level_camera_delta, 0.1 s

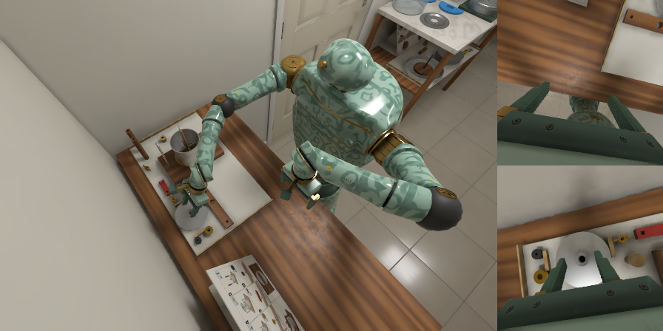R -250 928 337, -37 88 -29, -61 0 80, 53. L 139 757 327, 1 100 0, -61 0 79, 110. Base. Camera 1004, -2 87 49, 100 2 0

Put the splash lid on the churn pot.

R500519500500500500500 L500500500 B500500500
